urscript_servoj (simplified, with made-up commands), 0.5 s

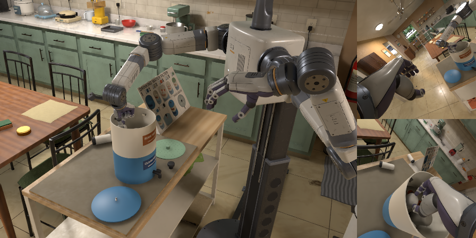R joints 83 15 -106 67 84 -108 168, 565 -167 1083, -1 0 -100, -43 -90 1, 12, tips 9 28 123, 15 68 125, 7 44 66, -10 42 58, -22 41 53. L joints -2 69 52 108 115 -89 -24, 393 429 1433, 30 -28 -91, -66 63 -41, 50, tips 15 -14 125, 21 -79 125, 4 -79 125, -13 -80 121, -27 -82 110. Torso joints 923. Base. Camera 718 1021 1776, -29 -82 -49, -95 31 3
right: servoj([1.4557, 0.2635, -1.8496, 1.1718, 1.4628, -1.8853, 2.9338])
right: rq_move(222)
right: set_thumb([0.009, 0.028, 0.123])
right: set_index([0.015, 0.068, 0.125])
right: set_middle([0.007, 0.044, 0.066])
right: set_ring([-0.010, 0.042, 0.058])
right: set_little([-0.022, 0.041, 0.053])
left: servoj([-0.0316, 1.2081, 0.9090, 1.8877, 1.9992, -1.5496, -0.4158])
left: rq_move(123)
left: set_thumb([0.015, -0.014, 0.125])
left: set_index([0.021, -0.079, 0.125])
left: set_middle([0.004, -0.079, 0.125])
left: set_ring([-0.013, -0.080, 0.121])
left: set_little([-0.027, -0.082, 0.110])
set_torso([0.923])
set_base([0.000, 0.000, 0.0000])

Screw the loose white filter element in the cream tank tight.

right: servoj([1.5630, 0.2695, -1.9272, 1.2242, 1.5683, -1.8703, 2.9544])
right: rq_move(219)
right: set_thumb([0.012, 0.027, 0.123])
right: set_middle([0.006, 0.044, 0.067])
right: set_ring([-0.010, 0.042, 0.059])
right: set_little([-0.022, 0.041, 0.054])
left: servoj([-0.0312, 1.2061, 0.9136, 1.8880, 1.9996, -1.5540, -0.4149])
left: set_ring([-0.013, -0.080, 0.122])
set_base([0.000, 0.000, -0.0003])
